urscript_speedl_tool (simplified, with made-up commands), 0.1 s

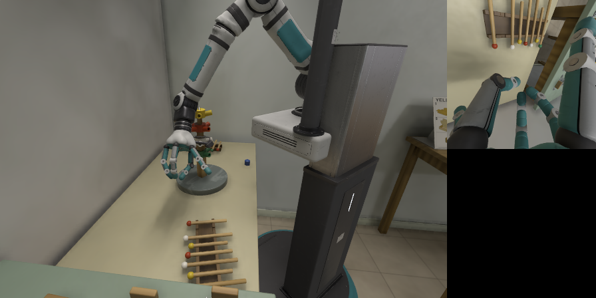R -151 366 606, -7 79 -61, -68 -48 -55, 17, tips 0 -17 147, 111 -36 131, 10 14 146, -10 14 146, -113 -36 129. Base. Camera 576, 0 41 91, 100 0 0

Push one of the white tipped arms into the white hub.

speedl(in_tool([0.122, -0.085, 0.240, 0.66, 0.11, -1.35]), a=5)
rq_move(226)
set_thumb([0.000, 0.000, 0.000])
set_index([0.000, 0.000, 0.000])
set_middle([0.000, 0.000, 0.000])
set_ring([0.000, 0.000, 0.000])
set_little([0.000, 0.000, 0.000])
set_base([0.000, 0.000, 0.00])
